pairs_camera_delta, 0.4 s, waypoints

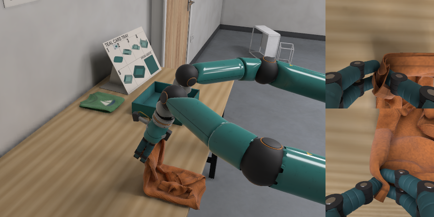R -17 76 1072, -39 76 52, -21 47 -86, 0, tips 0 -5 142, 12 7 145, -12 8 144. L -61 143 944, -39 73 56, 37 -44 82, 0, tips 0 9 143, 12 -8 145, -12 -8 145. Base. Camera 1548, 3 -87 -48

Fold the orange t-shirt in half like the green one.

R: position x=-4 y=-1 z=+0 rotation rx=+0.1 ry=+0.0 rz=+0.1 thumb thumb_x=+0 thumb_y=+23 thumb_z=-15 index index_x=+0 index_y=-19 index_z=-10 middle middle_x=+0 middle_y=-20 middle_z=-10 | L: position x=-4 y=-1 z=+0 rotation rx=+0.0 ry=-0.1 rz=+0.1 thumb thumb_x=+0 thumb_y=-9 thumb_z=-4 index index_x=+0 index_y=+7 index_z=-3 middle middle_x=+0 middle_y=+7 middle_z=-3 | base forward=-4 left=+0 turn_left=+0.0
